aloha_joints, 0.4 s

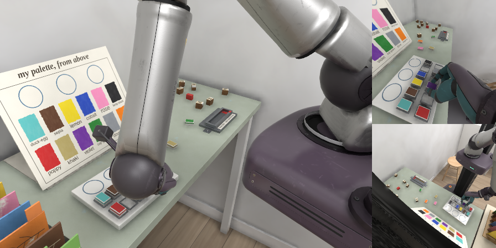R joints -42 58 24 114 105 -66 34, 350 227 40, 45 9 -89, 20 -98 0, 6, tips 17 32 124, 16 61 125, 6 45 63, -10 43 56, -22 41 51. Torso joints 738. Base. Camera -51 503 496, 60 -62 -50, -69 -72 6
[-0.727, 1.004, 0.416, 1.994, 1.824, -1.160, 0.587, 0.06, 0.017, 0.032, 0.124, 0.016, 0.061, 0.125, 0.006, 0.045, 0.063, -0.010, 0.043, 0.056, -0.022, 0.041, 0.051, 0.738, 0.000, 0.000, 0.000]

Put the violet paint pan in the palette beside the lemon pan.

[-0.732, 1.022, 0.410, 1.987, 1.816, -1.156, 0.599, 0.08, 0.017, 0.030, 0.124, 0.016, 0.063, 0.125, 0.006, 0.045, 0.063, -0.010, 0.043, 0.056, -0.021, 0.041, 0.051, 0.738, 0.000, 0.000, 0.001]
